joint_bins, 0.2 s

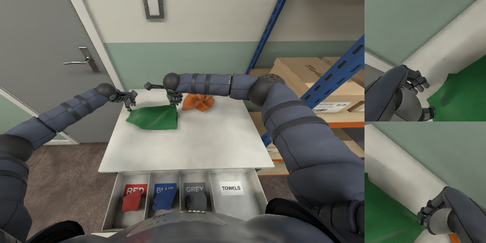R joints 86 13 -97 80 -126 73 -100, 626 4 879, -6 0 -100, 100 -7 -6, 0, tips 15 42 124, 22 52 126, 3 50 126, -13 47 122, -28 49 109. L joints 66 45 -74 85 50 -57 41, 657 244 842, 0 0 -100, -100 8 0, 39, tips 14 -20 124, 22 -74 126, 4 -73 125, -13 -74 121, -28 -76 109. Torso joints 651. Base. Head -5 52. Camera 125 -6 1355, 61 -5 -79, -9 -100 0

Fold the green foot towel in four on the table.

128 128 128 128 128 128 128 0 128 128 128 128 128 128 128 128 128 128 128 128 128 128 128 126 126 127 125 127 131 128 102 128 128 128 128 128 128 128 128 128 128 128 128 128 128 128 128 128 128 128 128 128
